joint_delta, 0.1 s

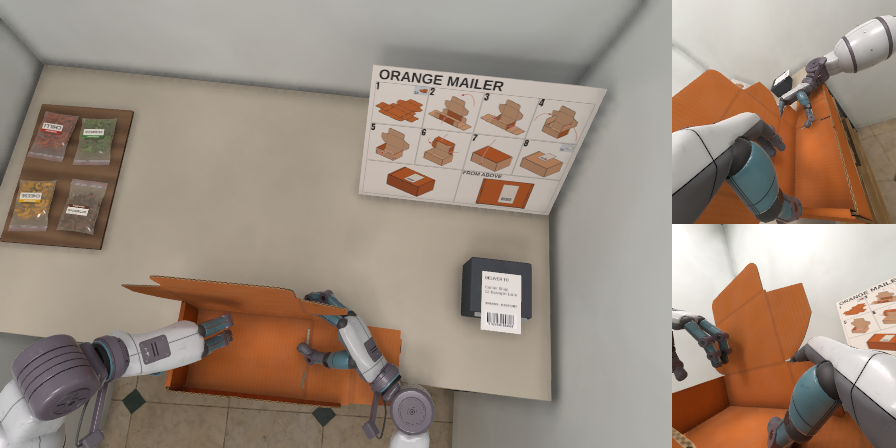R joints 50 13 -6 69 97 -51 -31, 874 -107 918, 15 90 -42, 85 10 52, 66, tips 23 16 150, 30 102 155, 6 103 154. L joints 71 27 -37 91 60 -76 -29, 817 78 1013, 19 3 -98, -43 90 -6, 83, tips 22 -11 153, 30 -115 155, 6 -115 154. Torso joints 497. Base. Camera 782 -181 1895, 31 4 -95, 12 -99 0

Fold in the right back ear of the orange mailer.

R497493505492506499469514t487486498i501502499m500500500 L486473496494434503631499t500501500i500502500m500502500 B500500500
